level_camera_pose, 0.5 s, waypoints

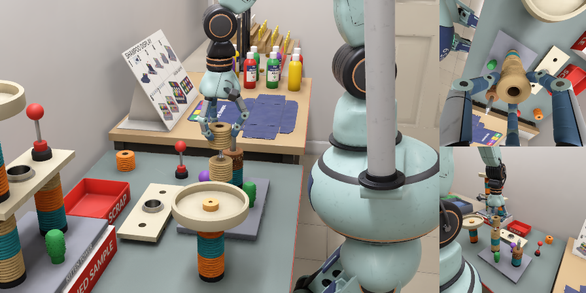R -1 446 1107, 0 100 0, -98 0 20, 50, tips 0 -33 146, 29 16 146, -28 16 146. Base. Camera 706, 0 40 92, 100 0 0
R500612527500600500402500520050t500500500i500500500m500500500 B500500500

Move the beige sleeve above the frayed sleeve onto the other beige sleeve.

R500621527500600500402500520035t500510497i488494496m511494496
